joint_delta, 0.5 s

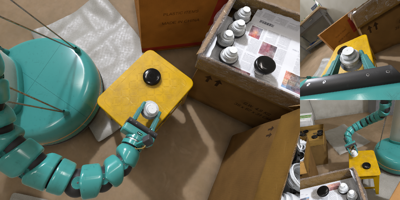R joints 19 -2 29 17 -39 28 -88, 458 -322 332, 65 73 -23, 66 -69 -30, 55. Torso joints 237. Camera 400 -499 967, 10 32 -94, 96 -29 0

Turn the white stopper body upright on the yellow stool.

R501483490489644511862490
